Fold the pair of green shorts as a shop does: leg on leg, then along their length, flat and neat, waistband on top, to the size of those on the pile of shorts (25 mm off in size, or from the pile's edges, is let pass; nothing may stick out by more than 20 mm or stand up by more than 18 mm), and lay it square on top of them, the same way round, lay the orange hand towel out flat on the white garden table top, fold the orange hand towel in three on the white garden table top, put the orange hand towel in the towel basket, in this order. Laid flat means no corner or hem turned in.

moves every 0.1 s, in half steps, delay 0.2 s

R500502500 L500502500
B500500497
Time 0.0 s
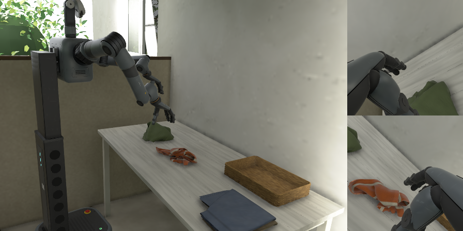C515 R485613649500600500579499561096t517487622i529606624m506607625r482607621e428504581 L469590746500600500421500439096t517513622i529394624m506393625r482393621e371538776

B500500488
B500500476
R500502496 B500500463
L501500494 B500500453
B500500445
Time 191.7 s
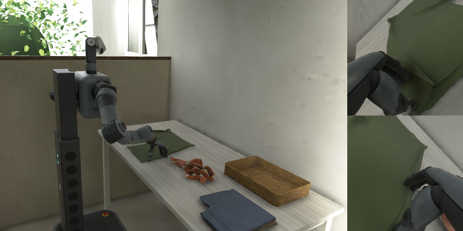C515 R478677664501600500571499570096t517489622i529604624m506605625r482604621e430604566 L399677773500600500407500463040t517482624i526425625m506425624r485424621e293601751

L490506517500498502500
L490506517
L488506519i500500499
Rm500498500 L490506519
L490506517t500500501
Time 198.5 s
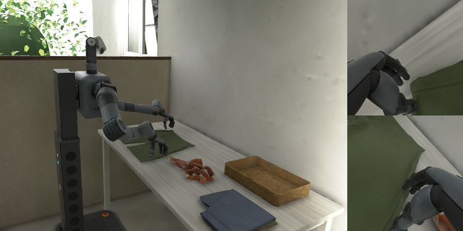C515 R478670664500600500571500571076t517499625i528590625m506593625r483593621e431600564 L496669802504600503418505444040t517481624i526424625m506425625r485425621e384617771

R527462506500480500500t500507499i500496500m500495500r500495500 L476462480498522502500e467486529
R537464509500480502500t500510500m500497500 L466466475498522504500
R549468509498482502500t500512500i499491499m500494499 L455468468498524504500
R557472511498482500500t500501500i500499500m500498500 L448472461498524502500
R561476512500482500500t500501500i500499500m500499500 L442478457498522502500
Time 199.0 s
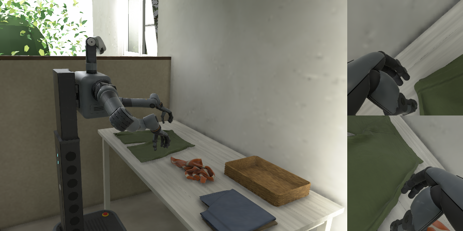C515 R484659665500600500560500580055t517509624i527581625m506582625r484582621e441586563 L490657798502600501409503459040t517481624i526425625m506425625r485425621e377614777

R566480514500482500500i500503501m500501501 L437484454498520504500
R565486512500484500500i500502500m500501500 L437490454498520504500
R559490512502488500500 L442496457498518502500
R533496509502492500500 L465502473
R510500503 L487502491
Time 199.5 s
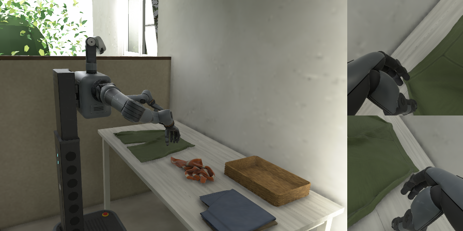C515 R501652669500600499545501589049t517513624i526579625m506580625r484581621e453579569 L474651786500600501402500479040t517481624i526425625m506425625r485425621e361614781

R502502500500500500500
hold
hold
L504502498500502500500 B500500501
R498502502 L504502496 B500500503
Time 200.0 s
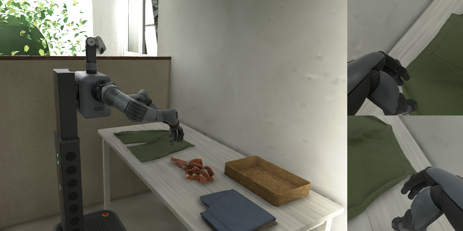C515 R505651670500600500542501591050t517513624i527580625m506580625r484581621e456579571 L470651782500600500402500482040t517481624i526425625m506425625r485425621e356614782

R499502506 L504502496 B500500505
R499502508500498500500 L506502495 B500500508
R499502510 L508502495500502500500 B499500510
R499502510498498500500 L509502493 B499500512
R499502508 L513502489500502500500 B499500513
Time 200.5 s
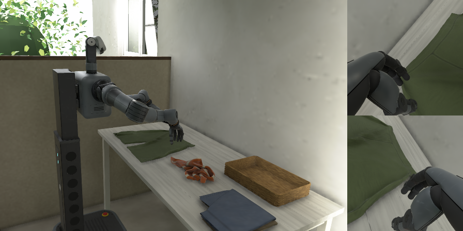C515 R505651673500600500541500591050t517513624i527580625m506580625r484581621e457580573 L469651782500600500402500482040t517481624i526425625m506425625r485425621e356614781

R499502508500498500500 L517502486500504500500 B500500515
R501502506 L521502484500506500500 B500500516
R501502506 L524502480500506500500 B499500518
R499502506500498500500 L526502477500506500500 B499500518
L528500475500508500500 B499500520
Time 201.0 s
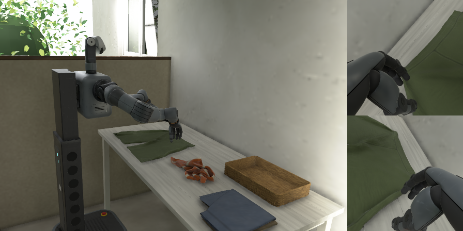C515 R504651682500600499534501594050t517513624i527580625m506580625r484581621e463582579 L467651784500600500402500480040t517481624i526425625m506425625r485425621e354614780

R498502504 L532500475500508500500 B499500521
R499502506 L534502473500508500500 B499500522
R501502506 L534502473500508500500 B499500523
R500502504500498500500 L535500471500508498500 B499500523
R498502502 L537502468500508498500 B499500523
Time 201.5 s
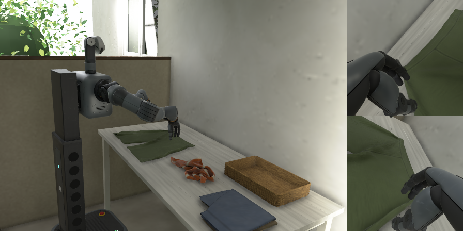C515 R501651694500600499526501597050t517513624i527580625m506580625r484581621e469584587 L466651785499600500402499480040t517481624i526425625m506425625r485425621e353615778

L539502468500508500500 B499500523
L539502468500510500500 B499500524
R500502502 L537502468500510500500 B499500524
L539500468500508500500 B499500523
R500500500 L539502468500508500500 B499500523
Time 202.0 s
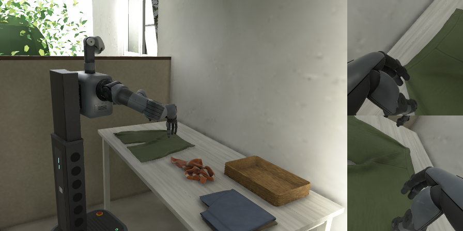C515 R498651706500600499516501599050t517513624i527580625m506580625r484581621e475584597 L465651786499600500402499479040t517481624i526425625m506425625r485425621e353615775

R500500496 L537502468500510498500 B499500522
R502502496 L537500468500510498500 B499500521
R502502496 L535502471500508500500 B500500519
R502502496500502500500 L535500471502508500500 B500500519
R502502496 L533502471500508500500 B499500518
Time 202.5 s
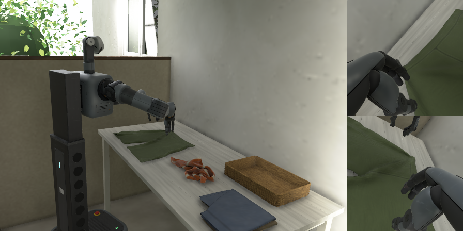C515 R493651717500600499508501600050t517513624i527580625m506580625r484581621e481584606 L465651786500600500402500479040t517481624i526425625m506425625r485425621e353614772

R502502496 L530502475500508500500 B499500516
R501500494 L528500475500506500500 B499500514
R501500494500502500500 L528500477500506498500 B499500512
R501502494 L524502480500506500500 B500500511
R503504494 L520502482500506500500 B500500509
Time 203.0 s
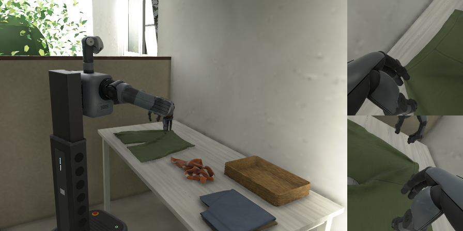C515 R490651724500600499502501600050t517513624i527580625m506580625r484581621e484583613 L466651785499600500402499480040t517481624i526425625m506425625r485425621e355613769

R503504494500502500500 L517502486 B500500507
R503502492 L515502487500502500500 B500500505
R503500492 L511500489500504500500e508492501 B500500503
R503500492500502500500 L509502491e506492503
R503502494 L508502495
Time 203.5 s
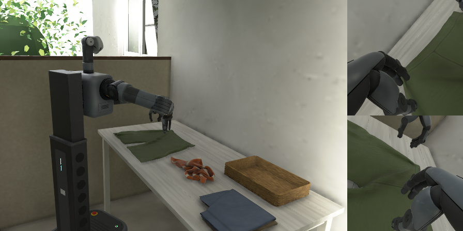C515 R489651726500600499501501600050t517513624i527580625m506580625r484581621e485581615 L468651784499600500402499481040t517481624i526425625m506425625r485425621e356612767

R503502494500502500500 L506502495
hold
L500502498
hold
L500502500500502500500
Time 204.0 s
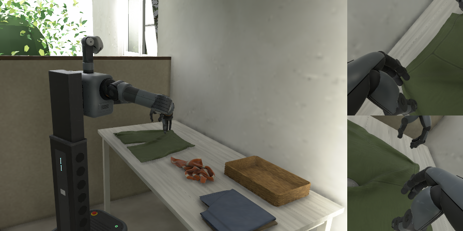C515 R490651724500600499502501600050t517513624i527580625m506580625r484581621e485580614 L470651782499600500402499482040t517481624i526425625m506425625r485425621e357611767

hold
hold
hold
R500508500 L500508500
R500522500e500520500 L500522500e500518500
R500536500e500534500 L500538500e500536500
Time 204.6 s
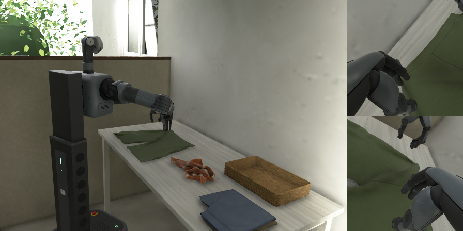C515 R490651724500600499502501600050t517513624i527580625m506580625r484581621e484580614 L470651782499600500401499483040t517481624i526425625m506425625r485425621e358611767

R500544500e500542500 L500544500e500544500
R500538500e500538500 L500538500e500540500
R500526500e500526500 L498526500e500528502
hold
hold
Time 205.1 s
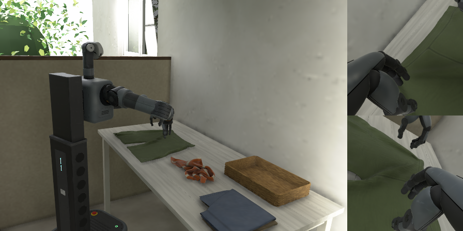C515 R490661724500600499502501600050t517513624i527580625m506580625r484581621e484588614 L470661782499600500401499483040t517481624i526425625m506425625r485425621e358619767

hold
hold
R510500497500498500500 L496500474500506500500t500502500i500499500m500498500r500499500
R519494492 L491494449500510500500t500505500i500495500m500495500r500495500
R525490492500496500500 L488492437500512500500
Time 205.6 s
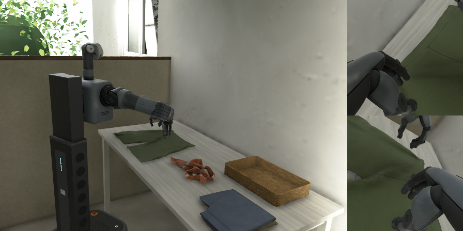C515 R490661724500600499502501600050t517513624i527580625m506580625r484581621e485589614 L470661782499600500401499483040t517481624i526425625m506425625r485425621e358621767

R525492492500496500500 L488492435500512500500
R528494493500496500500 L487494431500514500500
R529494493500496500500 L489494427500514500500
R529494493500494500500 L489494425500516500500
R531496491500494500500 L489494421500516500500
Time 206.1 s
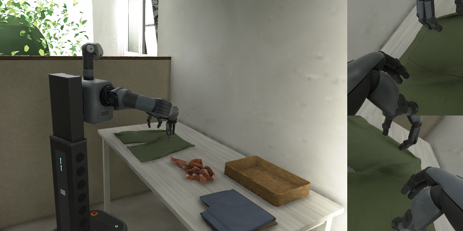C515 R497659722500600499498501600050t517513624i527580625m506580625r484581621e485585614 L467658763500600500400500496049t517486624i527420625m506420625r484420621e354624766

R531496493500496500500 L491494421500516500500
R532496495500496500500 L490498419498516500500
R532498495500494500500 L492498416498516500500
R532498495500494500500 L492498414500518500500
R534498495500494500500 L492498412500518500500
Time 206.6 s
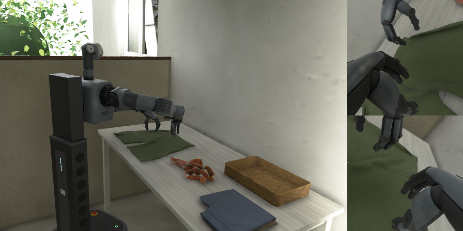C515 R506657721500600499493501600050t517513624i527580625m506580625r484581621e486583615 L464657741500600500401500511049t517486624i527420624m506420625r484420621e354627763

R534500495 L492500412500516500500
R534500497500496500500 L494502412500518500500
R534500497500494500500 L496500412500518500500
R534502499500494500500 L496500412498518500500
R534502499500494500500 L496502412498518500500
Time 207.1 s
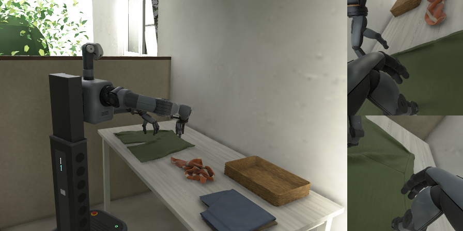C515 R515656719500600500488500599050t517513624i527580625m506580625r484581621e486585617 L463656717500600501404500527049t517486624i527420624m506420625r484420621e358630758

R532502499500494500500 L496504414500520500500
R530502501500494500500 L498506414500520500500
R530504501500494500500 L498506416500520500500
R530508501500492500500 L500508420500520500500
R530510503500492500500 L500510420500520500500
